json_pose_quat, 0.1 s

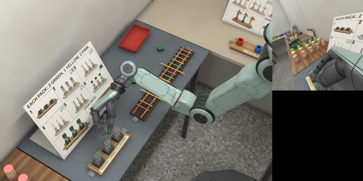R 592 214 138, -45 62 -64, 83 55 -6, 0, tips 18 47 148, 23 66 150, 8 52 83, -14 49 73. Base. Camera 132 928 1449, 26 -57 -78, -90 -43 1
{"arm": {"position": [0.592, 0.214, 0.138], "rotation": [0.384, -0.440, -0.792, -0.177], "gripper": 0.000, "thumb": [0.018, 0.047, 0.148], "index": [0.023, 0.066, 0.150], "middle": [0.008, 0.052, 0.083], "ring": [-0.014, 0.049, 0.073]}, "base": [0.000, 0.000, 0.000]}

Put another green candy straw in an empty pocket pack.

{"arm": {"position": [0.587, 0.221, 0.124], "rotation": [0.385, -0.439, -0.792, -0.177], "thumb": [0.018, 0.049, 0.147], "index": [0.023, 0.064, 0.149]}, "base": [0.000, 0.000, -0.001]}
